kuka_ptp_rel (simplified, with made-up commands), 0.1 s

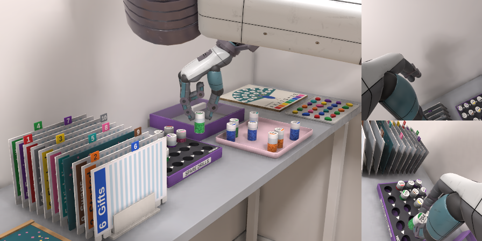R joints 107 47 -84 100 72 -53 17, 789 -116 930, 0 -1 -100, 77 64 0, 10, tips 22 36 153, 24 77 154, 9 56 78. L joints 122 24 -55 85 58 -105 47, 831 65 1326, 0 0 -100, -100 0 0, 119, tips 22 14 152, 30 -130 154, 6 -130 154. Torso joints 429. Camera 145 890 1325, 54 -78 -33, -82 -57 0

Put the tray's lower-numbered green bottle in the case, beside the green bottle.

R: PTP_REL {A1 -0.30, A2 -2.31, A3 -0.09, A4 -2.22, A5 -0.22, A6 0.23, A7 -0.65}
R: GRIP(0.0)
L: PTP_REL {A1 -0.08, A2 -0.01, A3 -0.03, A4 0.03, A5 -0.02, A6 0.02, A7 0.03}
